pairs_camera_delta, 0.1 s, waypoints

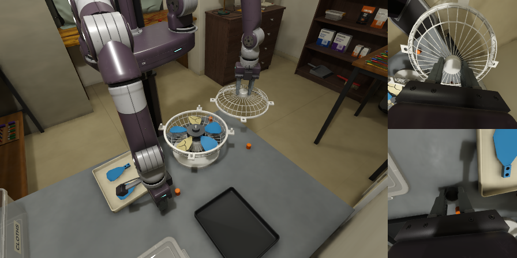R -106 230 649, 2 72 69, -57 -56 60, 28. L 216 -165 892, 1 73 68, 99 7 -9, 41. Base. Camera 632, -2 -74 -68

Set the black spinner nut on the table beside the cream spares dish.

R: position x=+0 y=+10 z=+8 rotation rx=-0.5 ry=+0.8 rz=+0.7 grip=-28 | L: position x=+1 y=-1 z=+1 rotation rx=+0.2 ry=+0.7 rz=-0.1 grip=-10 | base forward=+0 left=+0 turn_left=+0.0
